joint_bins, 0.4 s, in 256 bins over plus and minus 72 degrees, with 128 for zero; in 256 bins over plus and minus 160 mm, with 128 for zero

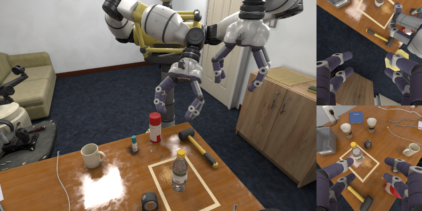R joints 119 -11 -117 73 -92 74 9, 848 128 275, 61 -19 -77, -29 -96 1, 100, tips 29 -63 234, 29 62 234, -29 62 234, -29 -63 234. L joints 123 38 -108 80 -65 98 -78, 760 374 401, 0 0 -100, -46 -89 0, 110, tips 29 68 234, 29 -68 235, -29 -68 235, -29 68 235. Torso joints 561. Camera 1514 160 721, -84 -14 -53, -15 99 -1

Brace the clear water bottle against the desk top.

121 122 109 142 78 113 160 127 128 128 128 128 128 128 128 128 128 128 128 128 123 123 133 122 125 129 86 140 128 128 128 128 128 128 128 128 128 128 128 128 128
